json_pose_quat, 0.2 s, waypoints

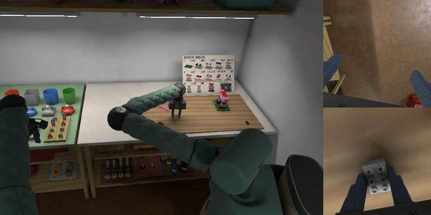R 365 -808 28, 0 0 -100, 96 27 0, 33. L 865 -51 326, 0 0 -100, 0 100 0, 110. Base. Camera 268 564 1071, 12 -81 -58, -98 -18 6
{"right": {"position": [0.365, -0.808, 0.028], "rotation": [0.001, 0.606, 0.795, 0.002], "gripper": 0.033}, "left": {"position": [0.865, -0.051, 0.326], "rotation": [0.001, 0.000, -1.000, -0.001], "gripper": 0.110}, "base": [0.000, 0.000, 0.000]}

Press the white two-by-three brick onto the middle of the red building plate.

{"right": {"position": [0.366, -0.808, 0.027], "rotation": [0.000, 0.603, 0.797, 0.001], "gripper": 0.000}, "left": {"position": [0.865, -0.052, 0.326]}}
